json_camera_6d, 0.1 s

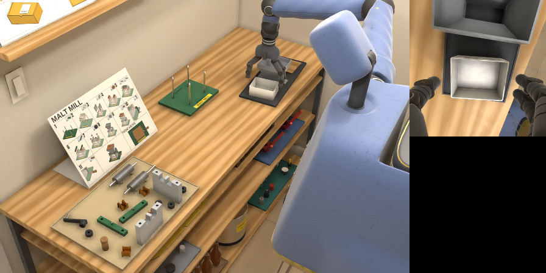R 278 -270 2270, -1 78 63, 92 25 -29, 137, tips 0 -81 176, 15 79 178, -15 79 178. Base. Camera 1297, 1 -78 -63
{"arm": {"position": [0.278, -0.270, 2.270], "rotation": [0.384, -0.575, 0.722, 0.923, 0.250, -0.291], "gripper": 0.137, "thumb": [0.000, -0.081, 0.176], "index": [0.015, 0.079, 0.178], "middle": [-0.015, 0.079, 0.178]}, "base": [0.000, 0.000, 0.000]}

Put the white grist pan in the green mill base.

{"arm": {"position": [0.278, -0.252, 2.283], "rotation": [0.392, -0.572, 0.720, 0.920, 0.255, -0.298], "gripper": 0.137, "thumb": [0.000, -0.080, 0.177], "index": [0.015, 0.080, 0.178], "middle": [-0.015, 0.080, 0.178]}, "base": [0.000, 0.000, 0.000]}
